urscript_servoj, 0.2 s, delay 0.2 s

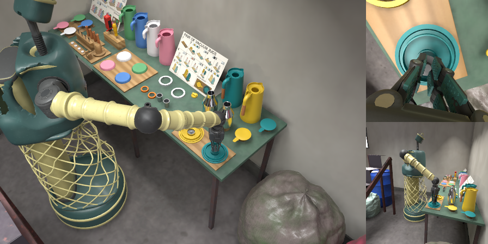R joints 105 36 41 79 -67 -54 -52, 863 -334 74, 1 0 -100, 99 -14 1, 13. Torso joints 698. Base. Camera 471 -1505 1665, 12 65 -75, 98 -19 -1
servoj([1.8325, 0.6241, 0.7162, 1.3785, -1.1645, -0.9483, -0.9039])
rq_move(225)
set_torso([0.698])
set_base([0.000, 0.000, 0.0000])

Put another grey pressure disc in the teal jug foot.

servoj([1.8254, 0.6210, 0.7179, 1.3752, -1.1699, -0.9436, -0.9007])
rq_move(254)
set_base([0.000, 0.000, -0.0001])
